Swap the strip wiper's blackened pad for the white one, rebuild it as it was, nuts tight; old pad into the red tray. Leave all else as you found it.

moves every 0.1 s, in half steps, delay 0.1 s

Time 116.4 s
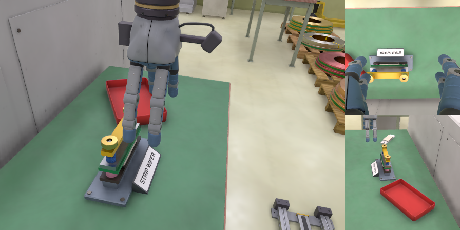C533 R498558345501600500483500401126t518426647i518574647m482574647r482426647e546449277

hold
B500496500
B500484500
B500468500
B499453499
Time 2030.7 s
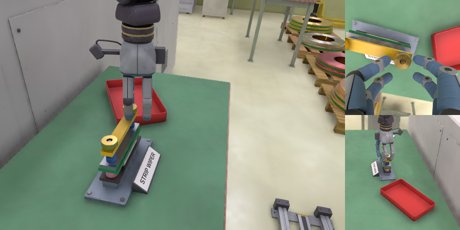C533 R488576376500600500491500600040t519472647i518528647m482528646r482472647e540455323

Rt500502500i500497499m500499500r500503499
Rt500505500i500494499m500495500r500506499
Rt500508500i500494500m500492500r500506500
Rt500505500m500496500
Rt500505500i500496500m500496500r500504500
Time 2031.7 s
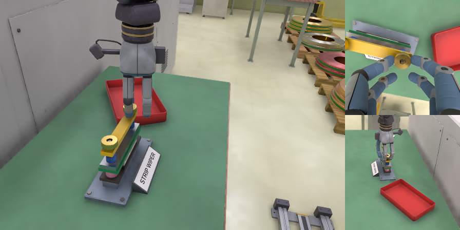C533 R488576376500600500490500600024t519480646i518521646m482514644r482486644e540455323

R500500502500478502500t500512496i500482494m500492498r500508498
R499498506500458500500
R497498508500438500500t499512496m500497500r500503499
R493498511500416500500t499511496i500483494m500498499r500502499
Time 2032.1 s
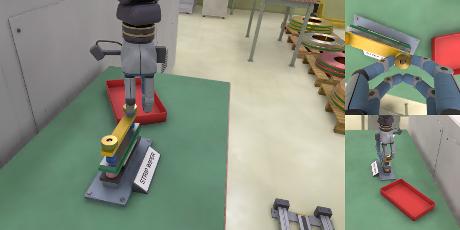C533 R488576377500600500471500596024t520481646i518521646m482507642r482494642e540456324

R491500513500398500500t499509497i500486495m500501500r500499500
R491500513502390500500t499507498i500488497m500503501r500497501
R489500511502388500500t499506498i500490497m500504501r500496501
R485498510502388500500m500504501r500496501
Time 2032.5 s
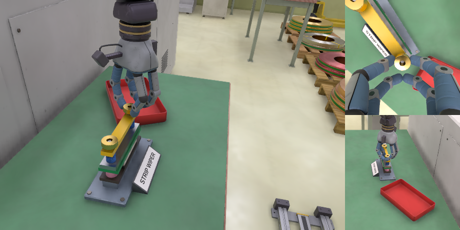C533 R486576379500600500422500562023t520481646i518520646m482508642r482492643e539457325

R483500506500386500500i500491497m500503501r500497501
R484500502500386500500
R484500500502388502500t499510497i501487496m500496499r500504499
R483500496502388502500t499513496i501484495m500493498r500507498
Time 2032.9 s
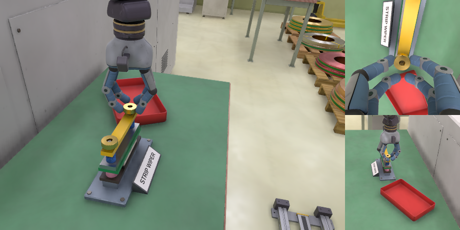C533 R482576380500600500402500479025t519480647i518520646m482511644r482489644e537458326

R485500490500388500500t499512496i501484495m500495498r500506498
R485500490502388500500t499511496i501485495m500497499
R486500487502388500500t499509497i501489497m500502501r500498501
R490498485502388502500t499507498i501492498m500504502r500496502
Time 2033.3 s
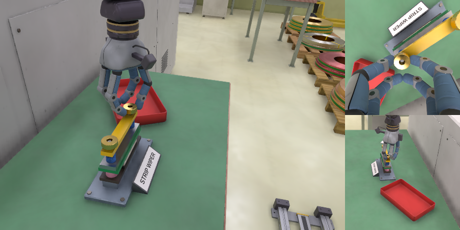C533 R480576378500600500445500417023t520480647i518519646m482507642r482493643e535458325

R492500485500388502500t498506498i501494498m500506502r500494502
R500500482500388500500t499505498i501495498m500506502r500494502
R498500484500390500500i501497499m500506502r500494502
R502500486500408500500i501495499m500503501r500497501
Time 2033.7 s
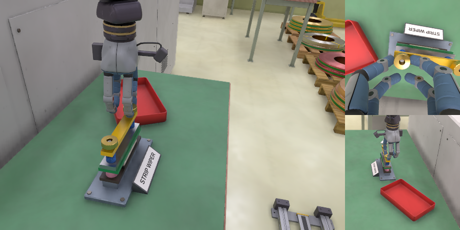C533 R479576375500600500520500402025t519479647i518520647m482513645r482488645e535457323

R505500489500430500500t499509497i501491497m500497499r500502499
R503500494500460500500t499512496i501485495m500491496r500508496
Rt500514495i501483494m500489495r500511495
Ri501483494
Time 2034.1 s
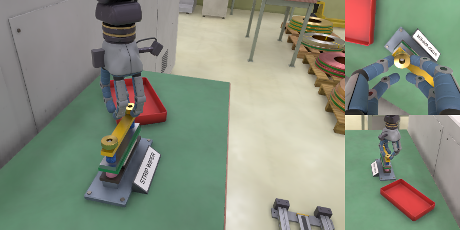C533 R480576373500600500558500419024t518480647i518520647m482510643r482490643e536457322

Rt500512496i501484495m500497499r500504499
Rt499509497i501489496m500499500r500501500
R500500500500506500500t500503499i500496499m500499500r500500501
R500500500500514500500t500499500i500501500m500500499r500499500
R498500502500528500500m500501500
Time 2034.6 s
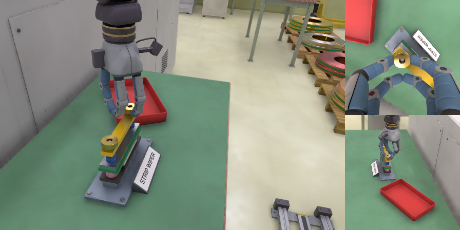C533 R480576373500600500556500417025t519479647i518520647m482507642r482493643e536457322

R497500506500546500500i500501500r500499499
R497500510500574500500t500500499i500501500m500502500r500498500
R498500514500598500500t500498500i500503500m500503500r500497500
R500500518498612500500t500494500i500507500m500511502r500489502
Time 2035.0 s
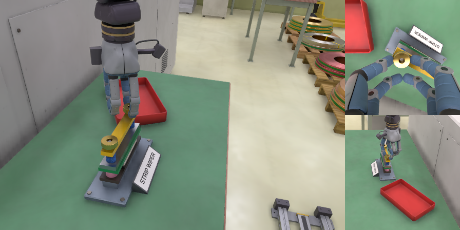C533 R479576375500600500519500402029t519477647i518522647m482508642r482491642e535458323

R502500518498616500500t500492500m500515504r500485503
R506500517498616500500t500495500i500504500m500515504r500485504
R510502515500616500500t500499500m500511503r500489503
R514502513500616500500t500502500
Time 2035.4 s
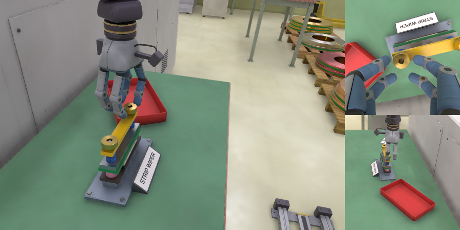C533 R480576378500600500443500418042t519470647i518528647m482523646r482477646e536458325

R515500510498616498500
R515500506498616500500m500502500r500498500
R517500504500616500500
R518500500500616500500
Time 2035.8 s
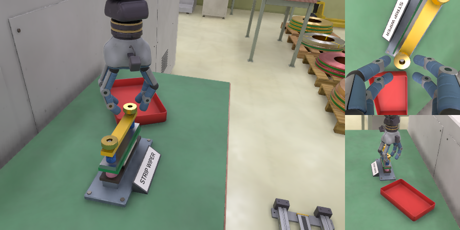C533 R483576380500600500401500486040t519472647i518528647m482527646r482473647e537458326

R518500498498616500500
R515500492498616500500
R515500488498616500500
R511500487500616498500
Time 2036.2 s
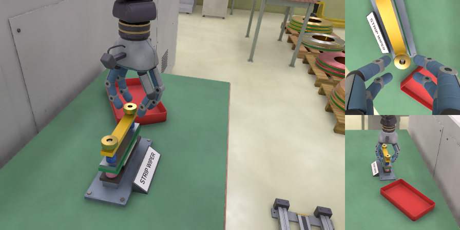C533 R486576379500600500422500562040t519472647i518528647m482528646r482472647e539456325

R508500485500616498500
R504500483498616500500
R504500483498616500500
R500500484498616500500
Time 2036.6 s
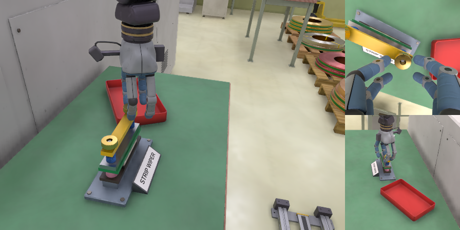C533 R488576376500600500491500600040t519472647i518528647m482528646r482472647e540455323

R496500482500616500500
R492500485500616500500
R488500485498616500500
R485502490498616500500
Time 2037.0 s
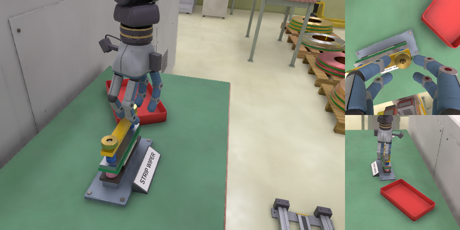C533 R487576373500600500566500575040t519472647i518528647m482528646r482472647e540455321

R483500492500616500500
R483500496500616498500
R484500498498616500500
R482502502498616500500
